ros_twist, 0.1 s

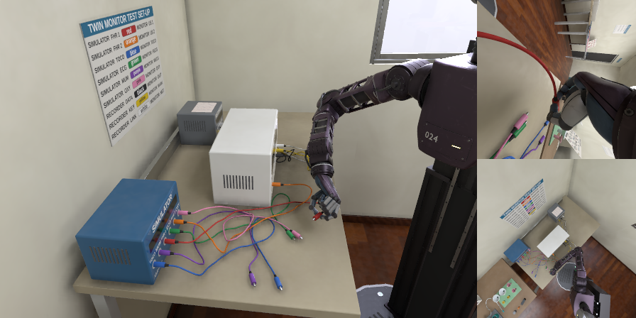R 361 -137 68, 71 18 -68, -30 95 -7, 3, tips 15 28 90, 15 49 92, 6 37 53, -8 35 48, -18 34 43. Base. Camera 847 413 666, -36 -79 -49, -90 44 -4

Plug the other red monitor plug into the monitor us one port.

twist: {linear: {x: -0.006, y: -0.133, z: 0.022}, angular: {x: -0.14, y: -0.02, z: -1.00}}
gripper: {position: 0.000}
thumb: {thumb_x: 0.005, thumb_y: 0.015, thumb_z: -0.010}
index: {index_x: 0.005, index_y: -0.015, index_z: -0.010}
middle: {middle_x: 0.000, middle_y: 0.000, middle_z: 0.000}
ring: {ring_x: 0.000, ring_y: 0.000, ring_z: 0.000}
little: {little_x: 0.000, little_y: 0.000, little_z: 0.000}
cmd_vel: {linear: {x: 0.000, y: 0.000}, angular: {z: 0.00}}
